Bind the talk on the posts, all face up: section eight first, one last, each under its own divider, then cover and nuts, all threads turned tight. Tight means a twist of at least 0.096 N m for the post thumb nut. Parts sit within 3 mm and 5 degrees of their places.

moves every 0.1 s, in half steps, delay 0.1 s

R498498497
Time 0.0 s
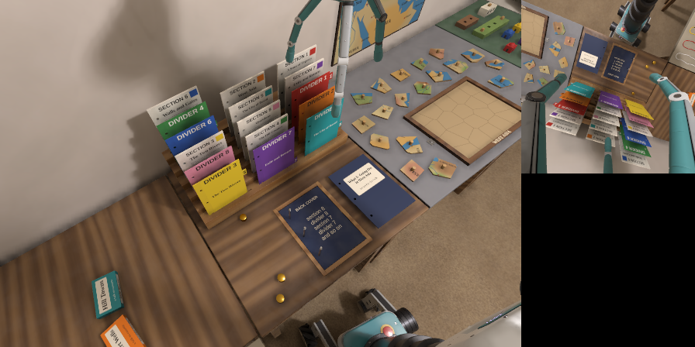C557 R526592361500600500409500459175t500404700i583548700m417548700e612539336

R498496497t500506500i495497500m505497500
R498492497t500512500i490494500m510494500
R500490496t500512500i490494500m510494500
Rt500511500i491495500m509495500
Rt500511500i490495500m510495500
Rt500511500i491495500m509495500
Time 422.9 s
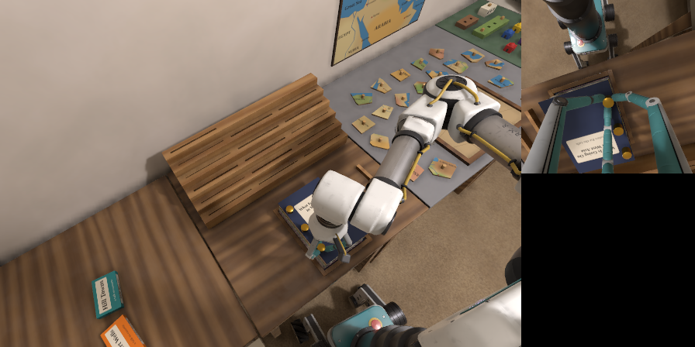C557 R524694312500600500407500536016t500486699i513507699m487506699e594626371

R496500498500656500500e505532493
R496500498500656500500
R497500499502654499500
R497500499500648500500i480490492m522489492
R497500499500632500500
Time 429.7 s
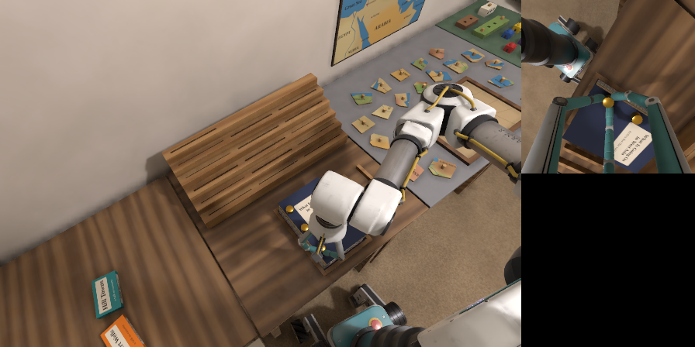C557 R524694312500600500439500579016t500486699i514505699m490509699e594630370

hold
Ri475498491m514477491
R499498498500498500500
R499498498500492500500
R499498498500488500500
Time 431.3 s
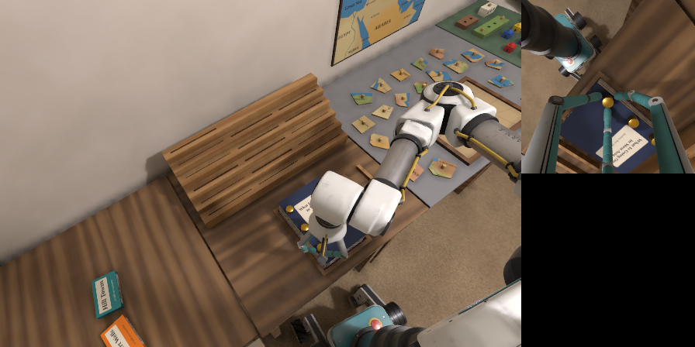C557 R524694313500600500430500571030t500478700i518511700m482510700e594629370

Ri501500500m499501500
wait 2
R501482497
R500462500t500497500i502501500m498502500
R501432513t500492500i507504500m493504500
R501412530t500487500i511507500m489507500
R502400547t500485500i514508500m486508500e528412521
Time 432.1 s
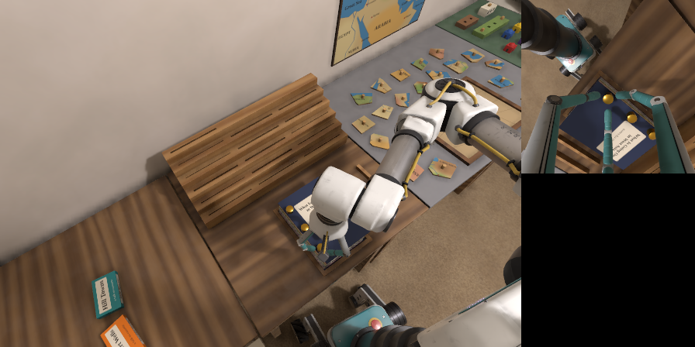C557 R524690313500600500430500571039t500474700i522513700m478513700e594627371

R503400556t500485500i514508500m486508500e538396522
R502416552e534410515
R501438538e528442509
R500464521
hold
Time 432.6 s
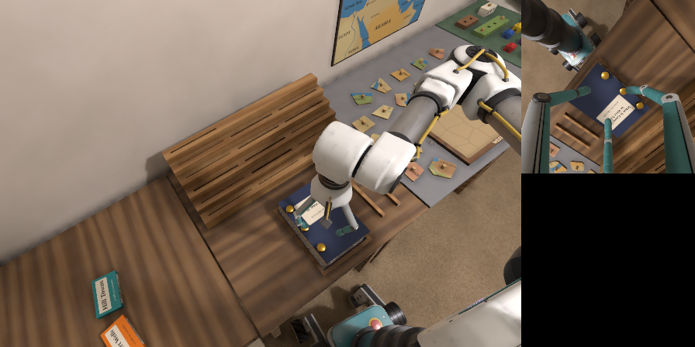C557 R525671323500600500430500571079t500454700i540523700m460523700e599610374

hold
hold
R499498498
hold
hold
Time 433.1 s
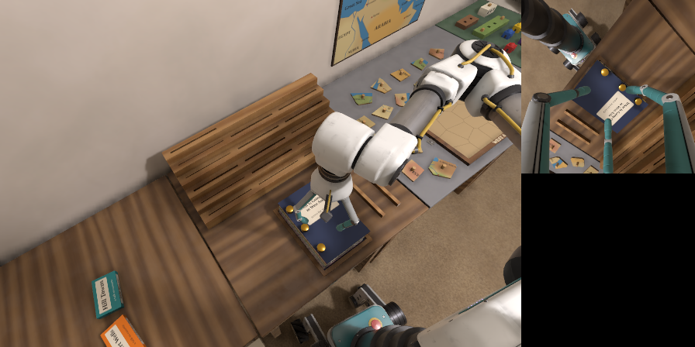C557 R525669325500600500430500571080t500454700i540523700m460523700e600608375

hold
hold
hold
hold
hold
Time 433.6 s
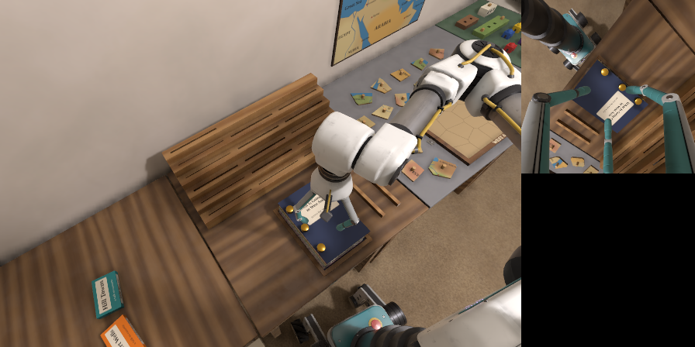C557 R525669325500600500430500571080t500454700i540523700m460523700e600608375

done
